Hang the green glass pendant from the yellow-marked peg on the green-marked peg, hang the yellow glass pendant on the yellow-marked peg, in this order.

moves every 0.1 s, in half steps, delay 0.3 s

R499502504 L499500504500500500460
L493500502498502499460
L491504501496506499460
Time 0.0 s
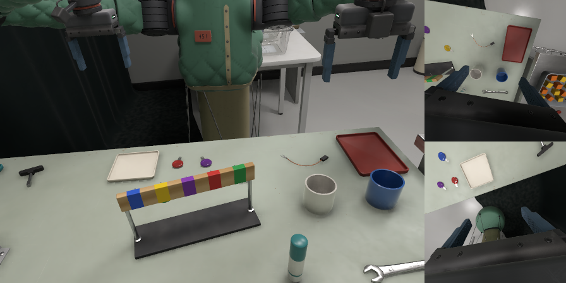C536 R426561424500600500400500509110e318529493 L564562378500600500600500491110e653525460

R499500502 L484508498494512498460
L475510497491520496475
R497502501 L465512497487528495500
L458514497485532494500
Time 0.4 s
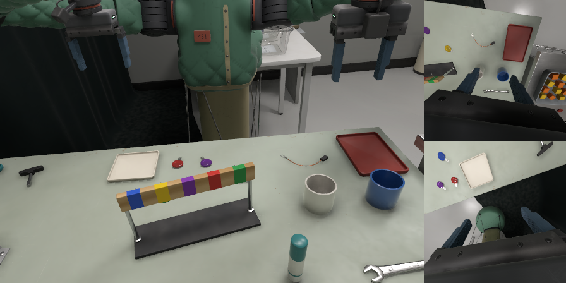C536 R426561424500600500400500509110e318529492 L562563377501600497599499487046e653526460

L453516495484534492500
L453514495484534492500e493504491
L453514495485534490500e493504491
L455514496485534490500e495506492
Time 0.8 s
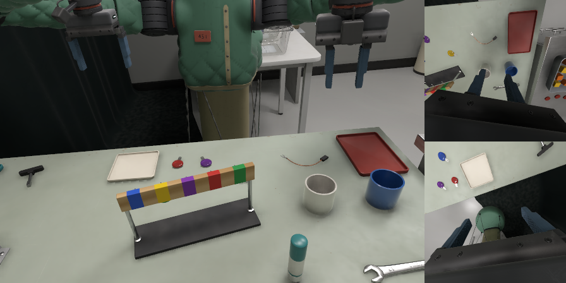C536 R426561424500600500400500509110e318529492 L556565376503599488595494468042e651526458

L455516496485534488500
L456516497486532486500
L456516497486532486500
L455514496486532486500
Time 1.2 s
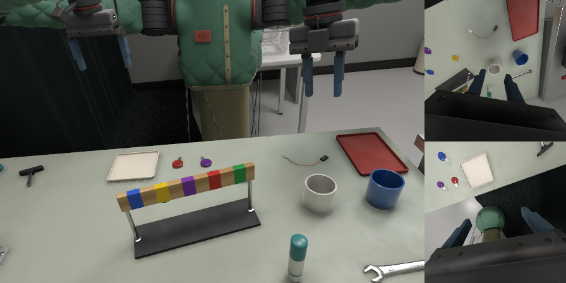C536 R426561424500600500400500509110e318529492 L545569375506596474580480444042e646525453

L455514496487532484500
L455514496487532482500e487500489
L455514496487532482500e488496491
L455514496485532482500
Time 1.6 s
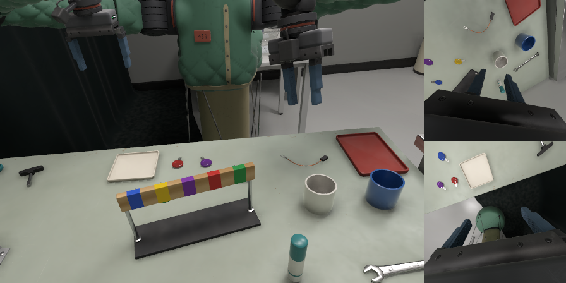C536 R426561424500600500400500509110e318529492 L537572373509593464565468431042e642524449

L455514496486530480500
L455516496487530478500
L452514497487530478500
L455514496487528478500
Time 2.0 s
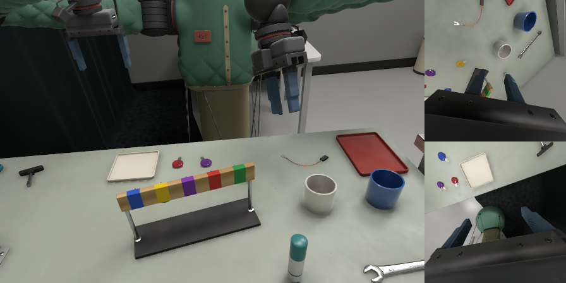C536 R426561424500600500400500509110e318529492 L527575372512587452539451422042e634522444

L455514496488528476500
L455514496488528476500e475492486
L454512498488526474500
L454512498488526474500
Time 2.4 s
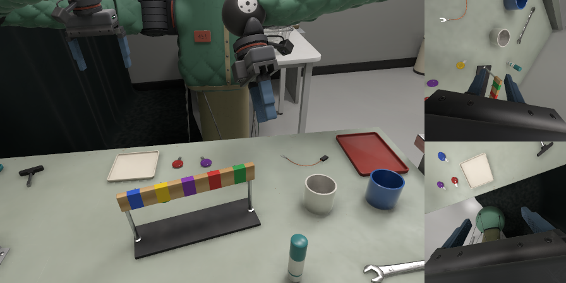C536 R426561424500600500400500509110e318529492 L517578371514580441513440421042e626520438

L455514496490526475500
L456514497489524472500
L454514498490524471500
L454514498490524471500e460484487
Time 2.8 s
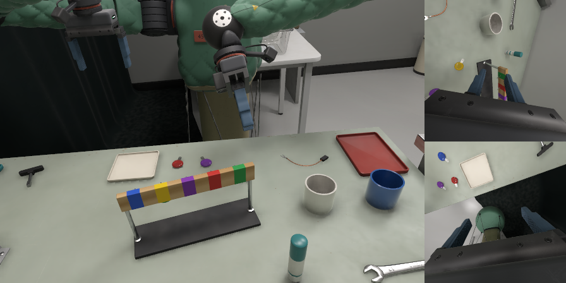C536 R426561424500600500400500509110e318529492 L509581369516572433489434426042e618517435

L455512496490522471500e460484487
L454512498488520470500e458488486
L454514498489520468500e456490486
L454514498490520469500e453488489
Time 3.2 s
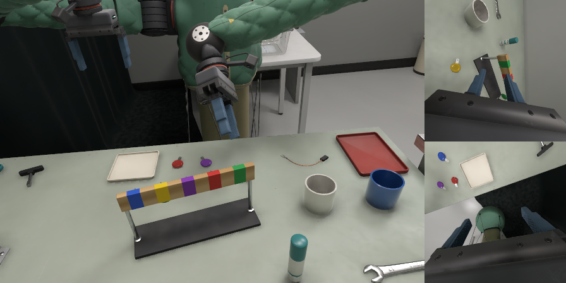C536 R426561424500600500400500509110e318529492 L498584368518562424459434437042e604512429

L454512498491518467500
L455512496491518467500
L455512496491516467500
L456512497489516466500
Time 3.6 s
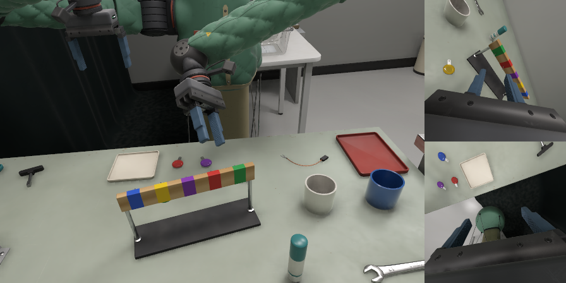C536 R426561424500600500400500509110e318529492 L489587367520551417436443449042e589508426

L455512496489516466500
L457512495491514467500
L455514494492512465500e435488497
L455514494492510465500e432488498
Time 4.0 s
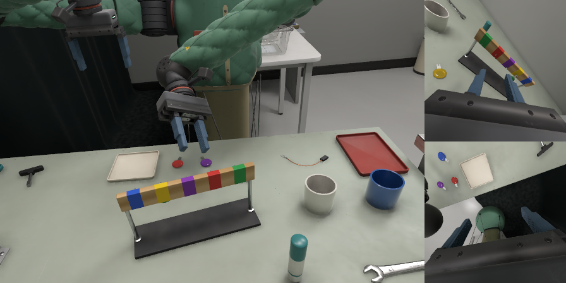C536 R426561424500600500400500509110e318529492 L480589366521540411418458461042e574505424

L455514490490510464500e430492499
L460514487492510465500
L467512486492508469500
L473510486493506474500
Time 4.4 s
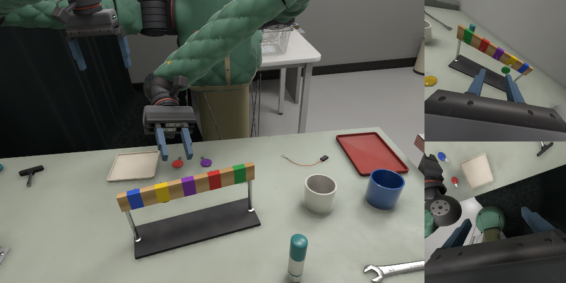C536 R426561424500600500400500509110e318529492 L472592364523530407408476470042e560502424

L484508486495504479500
L492504488497504486500e505514493
L496502492498502493500e526522488
Le533526487
